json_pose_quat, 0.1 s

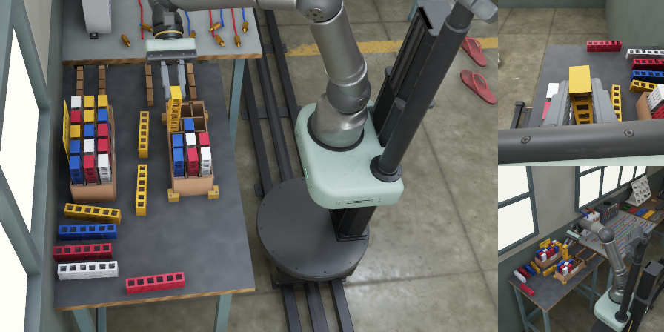R 501 90 1082, -4 87 -49, 100 7 6, 22. Base. Camera 562 994 2093, -16 -56 -81, -98 15 9
{"arm": {"position": [0.501, 0.090, 1.082], "rotation": [0.352, -0.577, -0.643, -0.361], "gripper": 0.022}, "base": [0.000, 0.000, 0.000]}

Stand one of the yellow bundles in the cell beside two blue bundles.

{"arm": {"position": [0.501, 0.072, 1.077], "rotation": [0.382, -0.598, -0.596, -0.375], "gripper": 0.016}}
